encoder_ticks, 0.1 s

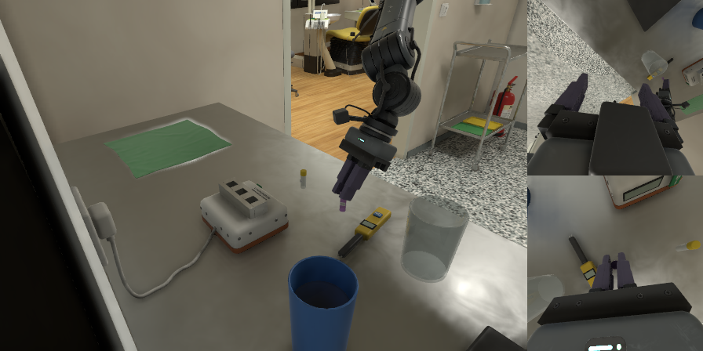R joints 2 72 -36 115 -32 -43 -76, 421 -394 65, 50 -8 -86, -18 -98 -1, 13. L joints 114 20 -98 127 -66 16 -122, 323 1 335, -2 -17 -98, 62 -78 12, 94. Torso joints 674. Base. Camera 862 -25 441, -48 -71 -51, -81 58 -5
2067,2864,1643,3360,1685,1557,1183,13,3350,2280,927,3493,1298,2235,663,94,674,0,0,2048

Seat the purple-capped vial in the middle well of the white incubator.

2104,2882,1677,3380,1581,1562,1267,10,3351,2280,927,3492,1298,2235,663,94,674,0,0,2048
